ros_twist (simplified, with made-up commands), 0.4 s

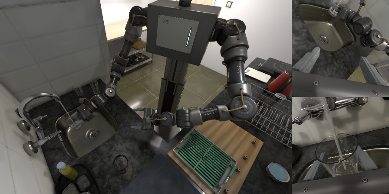R 682 -387 943, 89 -34 -29, -35 -94 0, 64. L 507 -50 1003, 13 -90 -41, -82 -33 46, 90. Base. Camera 876 198 1637, -63 -31 -72, -46 89 3

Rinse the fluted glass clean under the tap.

right_twist: {linear: {x: 0.013, y: -0.005, z: 0.000}, angular: {x: 0.01, y: -0.01, z: 0.00}}
right_gripper: {position: 0.055}
left_twist: {linear: {x: 0.000, y: 0.000, z: 0.000}, angular: {x: 0.00, y: 0.00, z: 0.00}}
left_gripper: {position: 0.090}
cmd_vel: {linear: {x: 0.000, y: 0.000}, angular: {z: 0.000}}
